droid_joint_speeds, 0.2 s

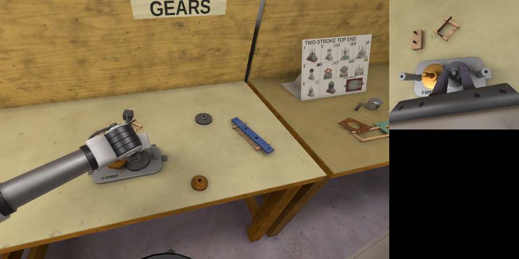R joints -71 99 90 138 121 69 -74, 705 3 85, 63 -2 -78, -3 -100 0, 28. Torso joints 598. Base. Camera 247 -32 555, 67 -28 -68, -39 -92 0

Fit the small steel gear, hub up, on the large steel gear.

[0.02, -0.08, 0.15, 0.00, 0.18, -0.02, -0.04, 0.99, 0.000, 0.000, 0.000, 0.00]
